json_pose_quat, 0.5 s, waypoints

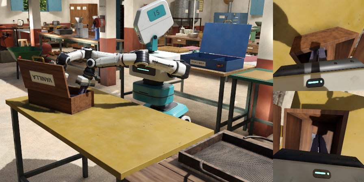R 596 -400 836, 29 -21 -94, -95 -17 -26, 4. L 553 -163 834, 29 -21 -94, 95 18 25, 5. Base. Camera 1539 1243 1379, -70 -66 -27, -69 73 2
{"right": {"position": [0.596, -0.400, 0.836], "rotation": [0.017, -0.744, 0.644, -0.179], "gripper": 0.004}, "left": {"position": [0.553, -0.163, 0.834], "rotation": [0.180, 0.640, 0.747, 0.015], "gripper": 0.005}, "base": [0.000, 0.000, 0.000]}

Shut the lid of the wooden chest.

{"right": {"position": [0.596, -0.399, 0.836], "rotation": [0.013, -0.745, 0.641, -0.182], "gripper": 0.026}, "left": {"position": [0.553, -0.163, 0.836], "rotation": [0.183, 0.640, 0.746, 0.017], "gripper": 0.026}, "base": [0.000, 0.000, 0.001]}
